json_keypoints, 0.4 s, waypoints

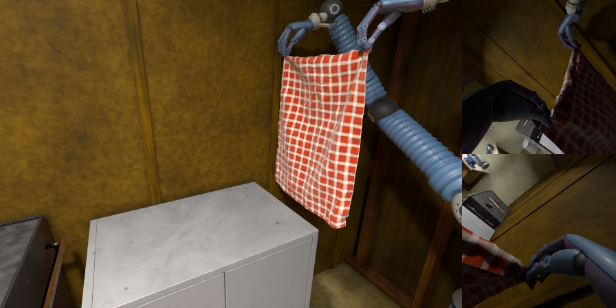R 533 -779 1509, 38 -14 -91, 92 12 37, 0, tips 15 33 144, 24 47 143, 7 48 143, -11 41 138. L 376 -434 1509, 39 -16 -91, -84 34 -42, 0, tips 14 -32 144, 24 -46 142, 6 -46 143, -10 -42 138. Camera 796 334 1455, -2 -94 -33, -100 2 -1
{"right": {"points": [486.4, -762.5, 1618.5, 523.3, -780.2, 1505.2, 541.7, -777.9, 1512.6], "thumb": [14.6, 33.0, 143.8], "index": [23.6, 47.1, 142.7], "middle": [6.6, 47.9, 142.9], "ring": [-10.5, 41.5, 137.7]}, "left": {"points": [329.1, -415.5, 1617.9, 368.0, -430.8, 1505.0, 384.8, -437.7, 1513.5], "thumb": [14.0, -32.4, 144.2], "index": [23.6, -46.1, 142.4], "middle": [6.3, -45.9, 142.7], "ring": [-10.1, -42.2, 137.9]}}

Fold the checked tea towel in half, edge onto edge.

{"right": {"points": [487.0, -761.9, 1619.2, 522.6, -780.1, 1505.6, 541.3, -777.8, 1512.9], "thumb": [15.5, 47.0, 142.8], "index": [21.3, 38.7, 138.9], "middle": [6.1, 41.9, 140.1], "ring": [-10.5, 42.2, 137.7]}, "left": {"points": [330.3, -417.1, 1617.5, 368.5, -432.4, 1504.3, 385.7, -439.1, 1512.8], "thumb": [15.6, -47.3, 143.0], "index": [21.4, -38.4, 138.7], "middle": [5.9, -40.8, 140.1], "ring": [-10.1, -43.0, 137.9]}}
